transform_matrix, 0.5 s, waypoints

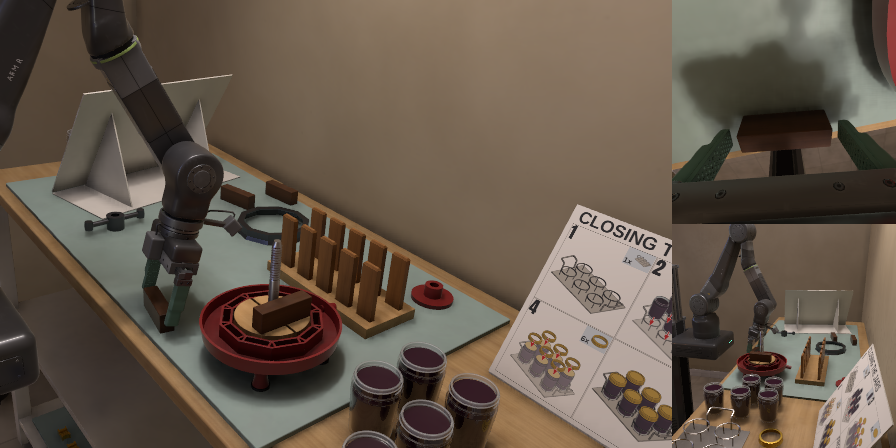R 366 -110 44, -24 4 -97, -17 -99 0, 110. Base. Camera -44 -929 600, 63 66 -40, 75 -66 10
matrix: 0.957 -0.166 -0.238 0.366 -0.161 -0.986 0.041 -0.110 -0.241 0.000 -0.970 0.044; gripper: 0.110
base: 0.000 0.000 0.000

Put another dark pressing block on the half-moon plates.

matrix: 0.957 -0.167 -0.237 0.366 -0.162 -0.986 0.040 -0.110 -0.241 0.000 -0.971 0.042; gripper: 0.081
